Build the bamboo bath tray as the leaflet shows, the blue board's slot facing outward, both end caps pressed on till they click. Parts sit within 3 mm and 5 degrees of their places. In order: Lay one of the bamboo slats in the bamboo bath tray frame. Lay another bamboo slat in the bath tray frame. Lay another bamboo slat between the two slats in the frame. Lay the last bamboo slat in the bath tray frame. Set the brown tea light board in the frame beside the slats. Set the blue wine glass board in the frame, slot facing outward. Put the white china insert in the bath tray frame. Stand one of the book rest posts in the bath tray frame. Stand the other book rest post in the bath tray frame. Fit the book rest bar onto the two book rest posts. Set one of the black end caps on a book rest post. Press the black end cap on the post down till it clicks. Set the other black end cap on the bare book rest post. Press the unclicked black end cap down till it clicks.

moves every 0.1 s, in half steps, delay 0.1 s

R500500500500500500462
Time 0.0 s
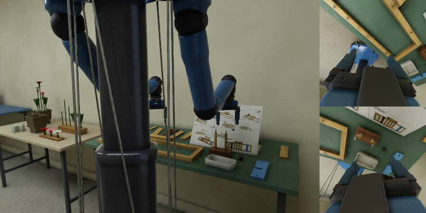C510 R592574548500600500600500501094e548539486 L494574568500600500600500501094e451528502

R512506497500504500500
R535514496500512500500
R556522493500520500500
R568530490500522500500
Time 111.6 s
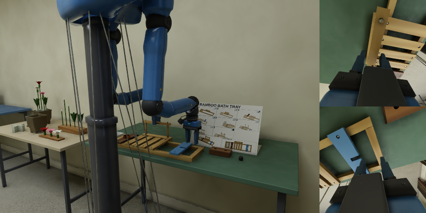C510 R544602556500600500575500433044e491536497 L493590627501600500449500414044e424537585

R530500491500510500500 L498474502500498500500
R558502483500518500500 L495454505500494500500
R579502479500522500500 L484452524500486500500
R593502477500524500500 L468460543500478502500
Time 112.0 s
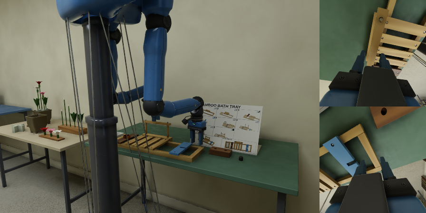C510 R553602554500600501568500427044e492537500 L491583628501600500451500413044e424537586

R597502476500524500500 L455470564500470502500
R597502476498524498500 L445478576500466500500
R595502475498524498500 L438486581500466500500
R595502475500526498500 L435494585502466502500
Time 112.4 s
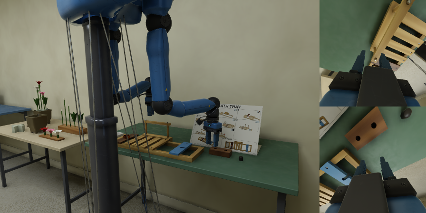C510 R574603548500600500553500415044e502537508 L481577643501600499473500404044e427537586

R595504475500526500500 L437502585502464502500
R595506475498524500500 L440508583500466500500
R593506477498524498500 L445520576500468500500
R585508478498522498500 L451530565502470502500
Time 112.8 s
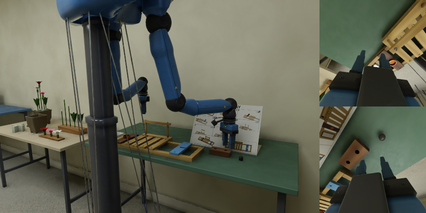C510 R595604542500600500536500407044e518535514 L468578661501600499498499400044e431537591

R570512481500520500500 L466538545502474502500
R549514486500516500500 L482540523502480502500
R526508492 L492524509
R509502497500502498500 L498508502502498500500
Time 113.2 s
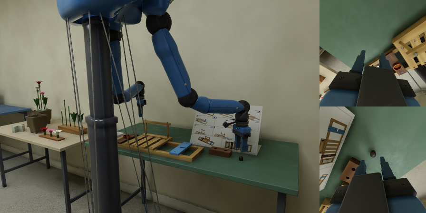C510 R608607539500600500523500403044e533531517 L461586669500600499515499401044e433537595

hold
hold
hold
hold
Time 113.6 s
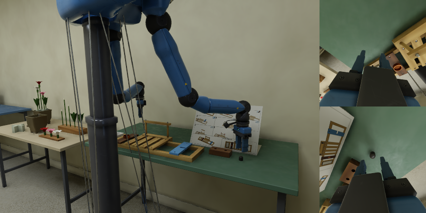C510 R609607539500600500523500403044e534530517 L461586669500600500516500401044e433537595

hold
R500500502
hold
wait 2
R500524500
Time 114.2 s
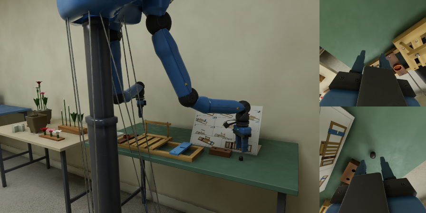C510 R609607539500600500523500403044e534530517 L461586669500600500516500401044e433537595

R500546500500502502500
R500550498
R500544498
R500534500
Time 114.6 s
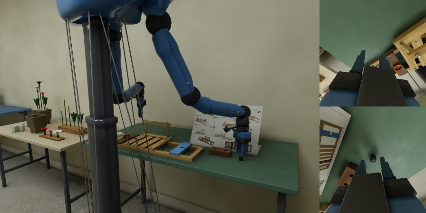C510 R609615539499600500522500402044e537529518 L461586669500600500516500401044e433537595

R500524500
R500512500
hold
hold
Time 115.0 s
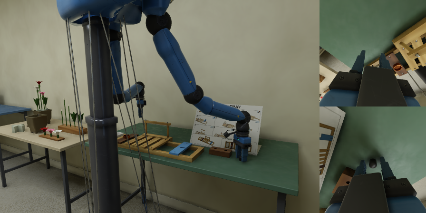C510 R609621539499600500522500402044e540527519 L461586669500600500516500401044e433537595

R498498500500500500460
R498500500500500500460
R500500500500500500460
R500500500500500500460
